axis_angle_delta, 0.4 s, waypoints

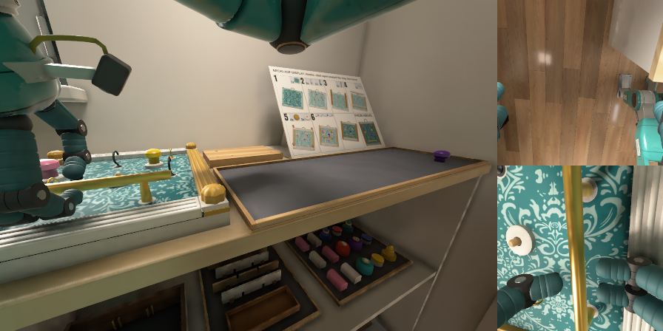R 399 77 843, 32 0 -95, -95 0 -32, 26, tips 0 -22 129, 12 20 131, -12 20 131. L 330 396 954, -2 8 -100, 2 -100 -8, 126, tips 0 75 145, 12 -74 147, -12 -74 147. Base. Head -23 17. Camera 177 -36 921, 88 -37 -30, -39 -92 0

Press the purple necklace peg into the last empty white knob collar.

right position: 0.0 0.0 0.2; gripper: 2.8; thumb: 0.0 -0.1 0.0; index: 0.0 0.1 0.0; middle: 0.0 0.1 0.0
left position: -0.1 0.0 0.0; gripper: 12.6
base: 0.0 0.0 0.0
head: 0.1 0.0
